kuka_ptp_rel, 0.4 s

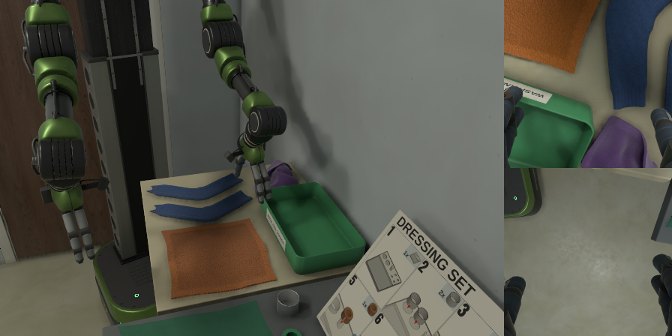R joints 11 40 37 -8 -116 -12, 593 -335 966, 0 0 -100, 100 0 0, 126, tips 0 -75 146, 12 74 147, -12 74 147. L joints -9 30 45 6 -115 9, 551 140 922, 0 0 -100, -100 0 0, 126, tips 0 75 145, 12 -74 147, -12 -74 147. Torso joints 832. Base. Camera 1400 -402 1564, -73 47 -50, 53 85 2

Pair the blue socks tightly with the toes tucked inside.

R: PTP_REL {A1 -4.12, A2 -9.75, A3 16.89, A4 1.74, A5 1.64, A6 16.59}
R: GRIP(116.2)
R: SET_thumb({thumb_x 0.0, thumb_y 12.0, thumb_z 0.0})
R: SET_index({index_x 0.0, index_y -11.0, index_z 0.0})
R: SET_middle({middle_x 0.0, middle_y -11.0, middle_z 0.0})
L: PTP_REL {A1 0.41, A2 -5.78, A3 10.61, A4 4.11, A5 2.13, A6 9.96}
L: GRIP(115.9)
L: SET_thumb({thumb_x 0.0, thumb_y -12.0, thumb_z 0.0})
L: SET_index({index_x 0.0, index_y 12.0, index_z 0.0})
L: SET_middle({middle_x 0.0, middle_y 12.0, middle_z 0.0})
SET_base({forward 0.5, left 0.3, turn_left 0.05})
